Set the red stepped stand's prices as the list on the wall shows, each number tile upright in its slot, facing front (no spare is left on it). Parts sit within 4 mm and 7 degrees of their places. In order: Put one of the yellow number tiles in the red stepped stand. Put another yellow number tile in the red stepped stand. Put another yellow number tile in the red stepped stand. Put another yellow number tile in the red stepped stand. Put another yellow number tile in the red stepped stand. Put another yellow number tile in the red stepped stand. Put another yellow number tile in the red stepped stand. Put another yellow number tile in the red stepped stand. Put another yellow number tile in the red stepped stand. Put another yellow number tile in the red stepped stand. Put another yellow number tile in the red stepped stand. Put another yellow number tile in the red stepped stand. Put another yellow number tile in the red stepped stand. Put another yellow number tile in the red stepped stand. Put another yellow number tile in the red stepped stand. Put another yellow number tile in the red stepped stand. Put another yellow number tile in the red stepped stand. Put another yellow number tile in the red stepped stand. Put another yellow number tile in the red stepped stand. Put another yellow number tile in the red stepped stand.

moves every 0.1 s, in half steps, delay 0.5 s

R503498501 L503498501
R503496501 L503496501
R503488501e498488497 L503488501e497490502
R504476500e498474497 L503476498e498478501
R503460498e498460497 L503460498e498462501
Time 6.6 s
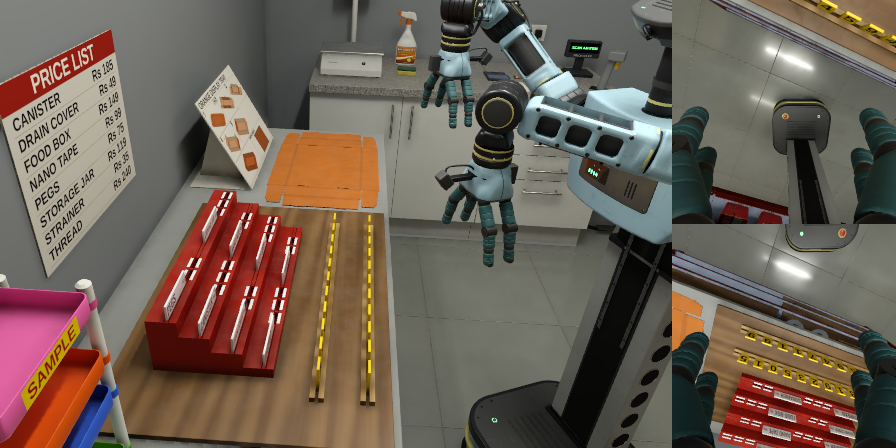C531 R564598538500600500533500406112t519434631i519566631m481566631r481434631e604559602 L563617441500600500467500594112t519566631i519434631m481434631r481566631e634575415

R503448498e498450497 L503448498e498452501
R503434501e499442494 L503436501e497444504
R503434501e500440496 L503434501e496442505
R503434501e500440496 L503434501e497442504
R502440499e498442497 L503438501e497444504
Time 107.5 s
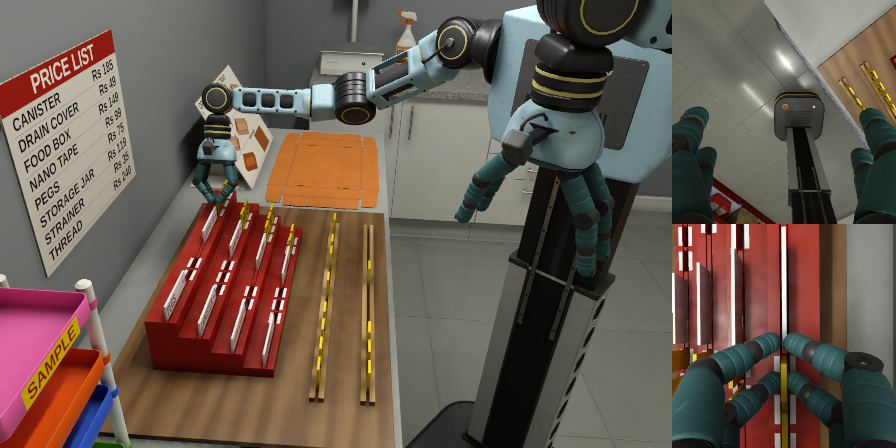C531 R437649524498592461400500505000t519493628i519505627m481508631r481492631e515594545 L552570368500600500427500568112t519566631i519434631m481434631r481566631e628527378

Rt500495502i500505502m500495498r500505498
Rt500494503i500507503m500497499r500503499
hold
Rt500509496i500488494m500481490r500519490
R504500500t500523486i500470479m500466475r500535475
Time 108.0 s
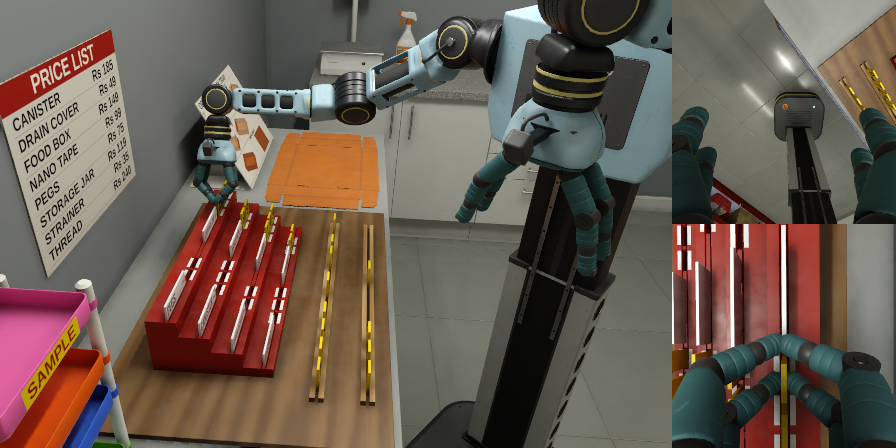C531 R437649524498592461400500505000t519494627i519504626m481507630r481493630e515594545 L552570368500600500427500568112t519566631i519434631m481434631r481566631e628527378

Rt500529480i500462468m500458463r500542463
Rt500523484i500469473m500460466r500540466
Rt500517489i500476482m500466475r500534475
Rt500511494i500484489m500473483r500527483
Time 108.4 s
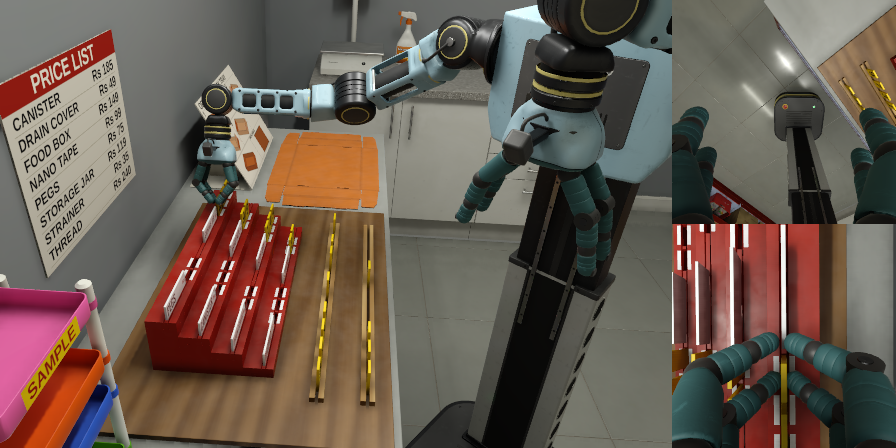C531 R437649524498592461400500505005t519488630i519509628m481509631r481491631e515594545 L552570368500600500427500568112t519566631i519434631m481434631r481566631e628527379

Rt500508495i500488491m500476485r500524485
R503500501t500499499i500499498m500487493r500513493
Rt500488503i500514504m500502499r500498499
Rt500484504i500520506m500509501r500492501
R504488500t500487504i500517506m500509501r500491501
R504466500t500495502i500509503m500509501r500492501
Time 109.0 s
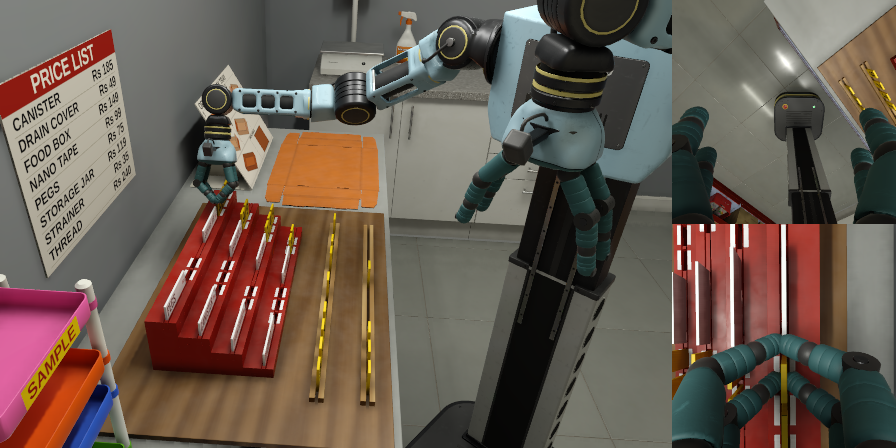C531 R437649524498592461400500505000t519493627i519503625m481507630r481493630e515594545 L552570368500600500427500568112t519566631i519434631m481434631r481566631e628527378

R507434501t500501501i500502501m500504501r500496501
R509404500i500499500m500501500r500499500
R530400500t500503500i500498500m500499500
R564428499i500498500
R597472501i500498500
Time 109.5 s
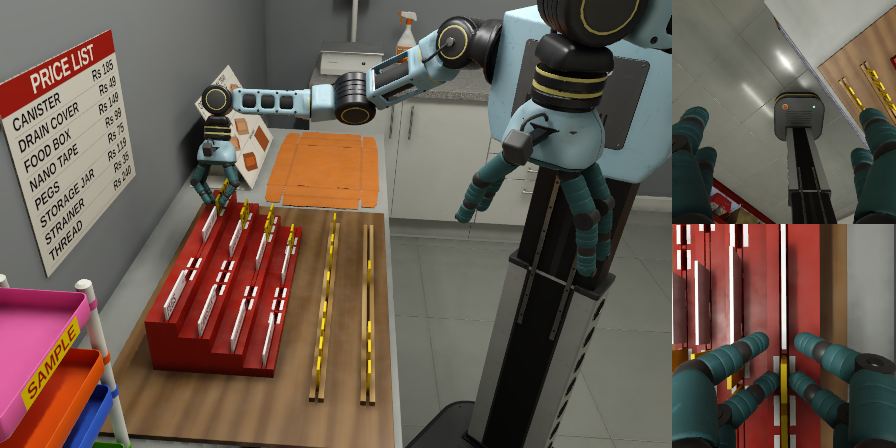C531 R437649524498592461400500505023t519479631i519518630m481513630r481487631e515594545 L552570368500600500427500568112t519566631i519434631m481434631r481566631e628527378

R616514502t500501500i500498500
R624540505t500501500
R626554505
R625558504t500501499
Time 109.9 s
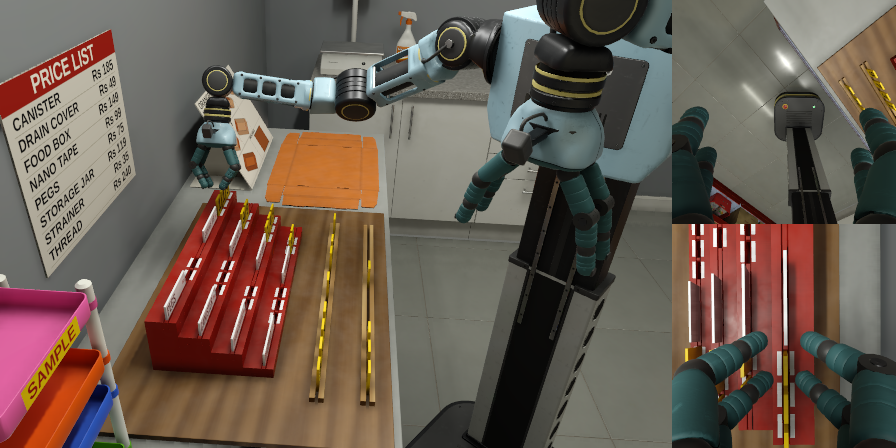C531 R438637524497592461400499506024t519480632i519520631m481517631r481483631e516593548 L552570368500600500427500568112t519566631i519434631m481434631r481566631e628527378

R625560504t500501500i500499501
R625562502t500501500
R625562504t500501500i500499500
R625562502i500499500
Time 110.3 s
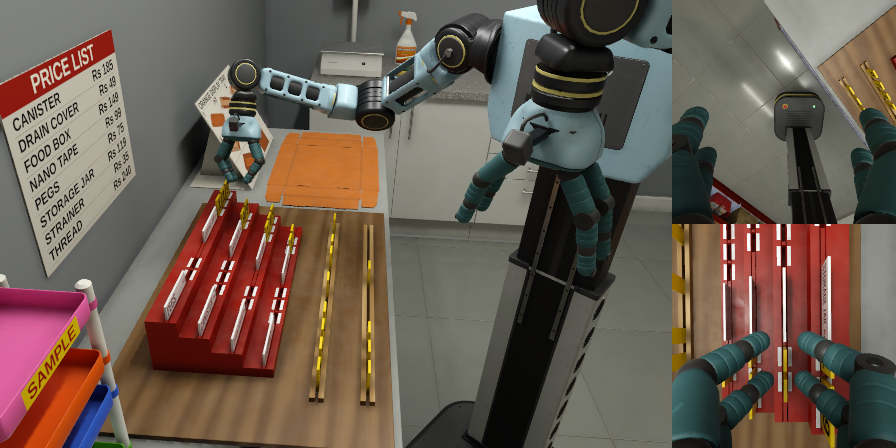C531 R453636524497592461400499505020t519482631i519518631m481517631r481483631e530602554 L552570368500600500427500568112t519566631i519434631m481434631r481566631e628527378

R625562502
R620564502
R610570501499500498500
R590572501
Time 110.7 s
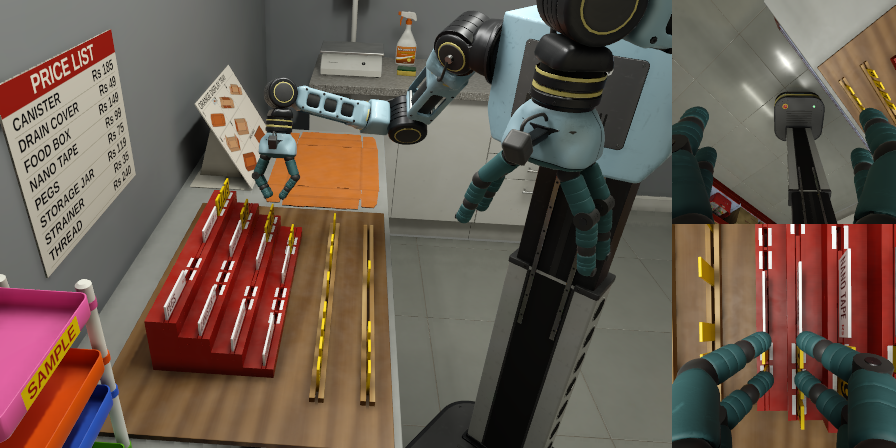C531 R473645524497592461400499505018t519483631i519517631m481517631r481483631e549611556 L552570368500600500427500568112t519566631i519434631m481434631r481566631e627527379

R557570500
R530556500
R512536500
hold
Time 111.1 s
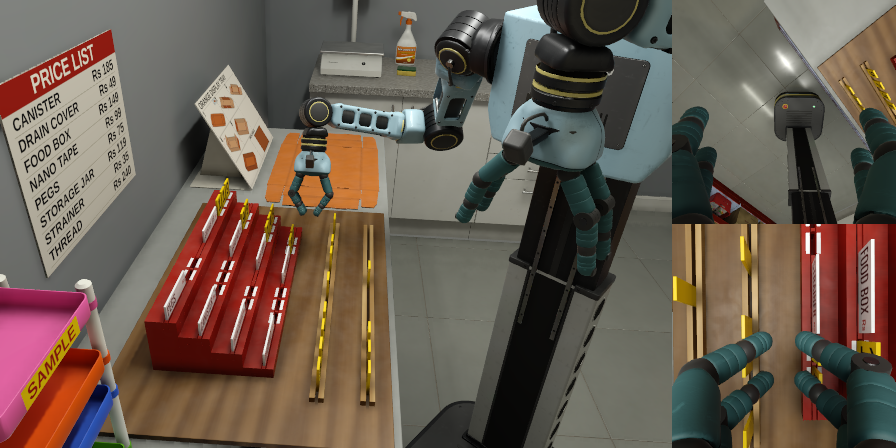C531 R493656524497592461400499505017t519484631i519516631m481517631r481483631e570613556 L552570368500600500427500568112t519566631i519434631m481434631r481566631e627527379

hold
hold
hold
hold
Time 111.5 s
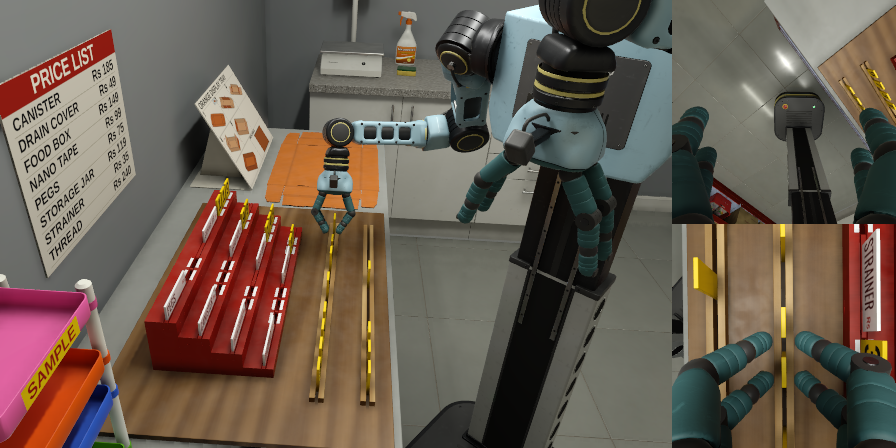C531 R504667524498592461400500505016t519484631i519516631m481516631r481483631e582612553 L553570368500600500427500568112t519566631i519434631m481434631r481566631e627527379

hold
R499498503
hold
hold
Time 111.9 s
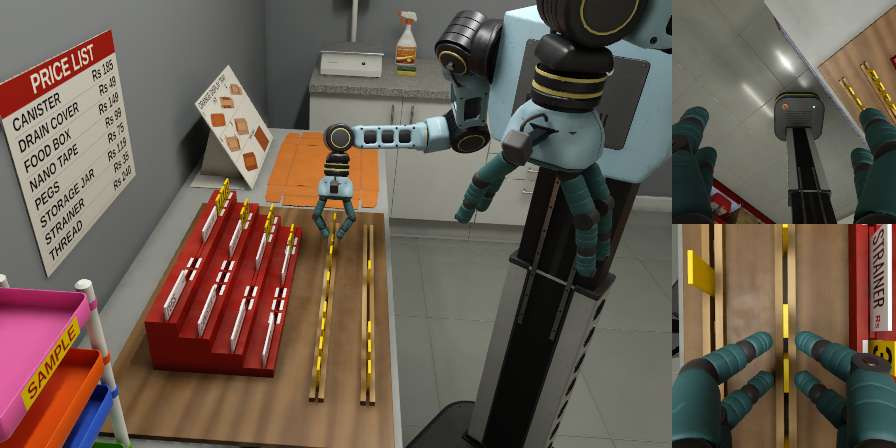C531 R504669524498592461400500505016t519484631i519516631m481516631r481483631e582613553 L552570368500600500427500568112t519566631i519434631m481434631r481566631e627527379

hold
R502518499t500504500i500495500m500495500r500505500
R502534499t500505500
R502534499i500495500m500495500
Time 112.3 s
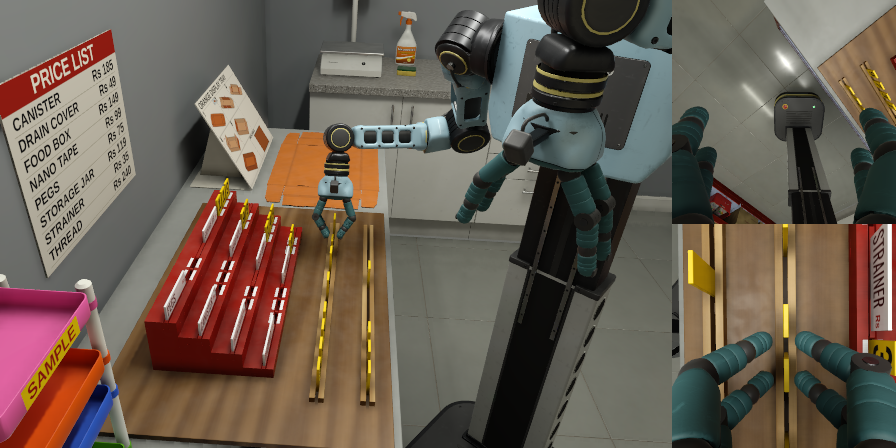C531 R504669524498592461400500505016t519484631i519516631m481516631r481483631e582613553 L552570368500600500427500568112t519566631i519434631m481434631r481566631e627527379

R500522500t500505500i500495500m500495500r500505500
Rt500505500i500495500m500495500r500505500
Rt500505500i500495500m500495500r500505500
Rt500505500i500495500m500495500r500505500
Rt500503498i500494497m500494497r500506497
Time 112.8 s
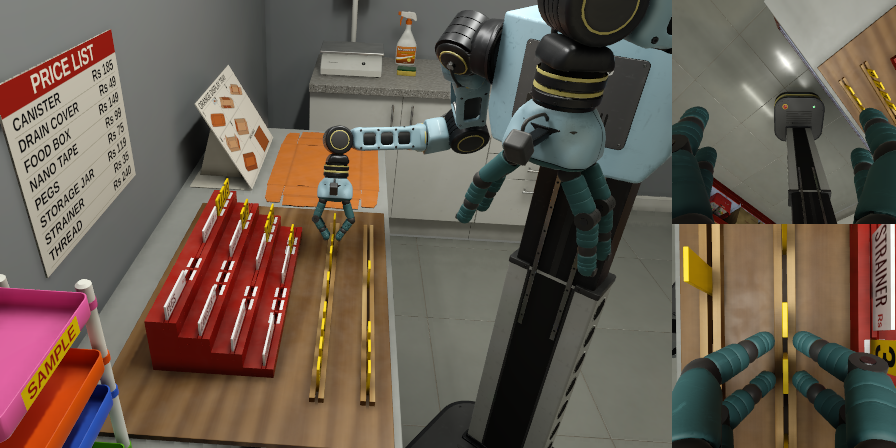C531 R504672524498592461400500505011t519486631i519513631m481514631r481486631e581613552 L552570368500600500427500568112t519566631i519434631m481434631r481566631e627527379

Rt500512493i500480488m500479488r500521488
Rt500515490i500475483m500474483r500526483
Rt500509495i500485492m500483491r500517491
R503494501t500501499i500496498m500493497r500507497
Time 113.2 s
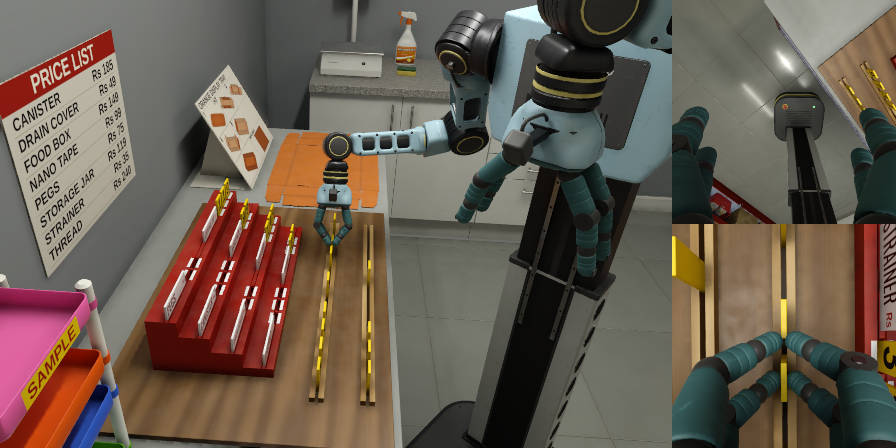C531 R504675524498592461400500505000t519492631i519508631m481509631r481490631e581613552 L552570368500600500427500568112t519566631i519434631m481434631r481566631e627527379

R503476501t500499500i500500499m500497498r500503498
R503452501t500499500
R499420498m500496498r500504498
R495396491
R483394469t500506498i500491496m500488495r500512495
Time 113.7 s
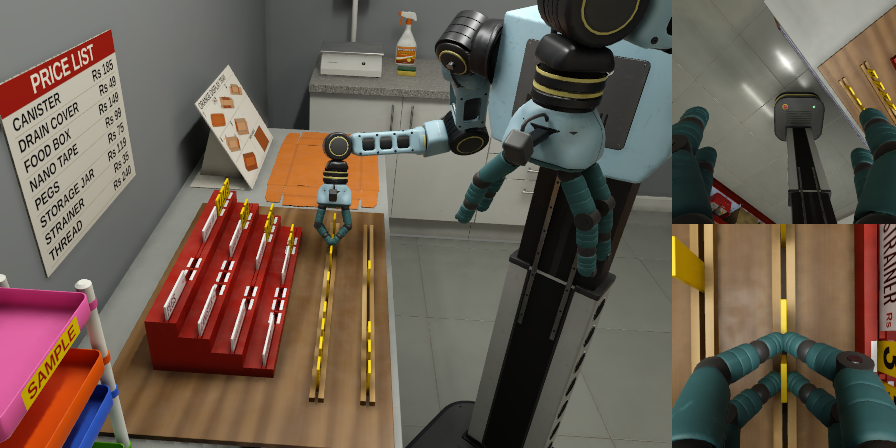C531 R504675524498592461400500505000t519494629i519505630m481507631r481492631e581613552 L552570368500600500427500568112t519566631i519434631m481434631r481566631e627527379

R466406443t500518490i500474483m500471482r500529482
R450434418t500521487i500469477m500466476r500534476e422526484
R440460400t500514492i500478486m500474484r500526484
R434478393t500507496i500487492m500482491r500518491
